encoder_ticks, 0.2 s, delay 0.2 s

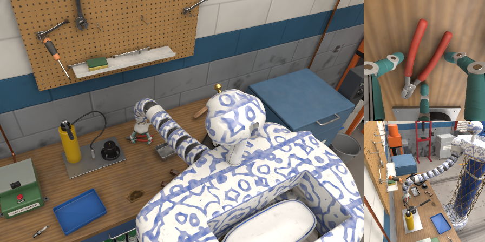R joints -20 22 8 6 6 -31 -142, 899 -80 15, 0 0 -100, -84 54 0, 83, tips 0 -50 147, 43 24 147, -43 25 147. Torso joints 704. Camera -286 442 1487, 58 -40 -71, -50 -86 8
1819,2302,2141,2120,2119,1695,435,83,0,-50,147,43,24,147,-43,25,147,704

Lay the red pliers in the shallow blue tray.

1819,2300,2141,2122,2119,1695,436,74,0,-45,147,39,23,147,-39,23,147,704
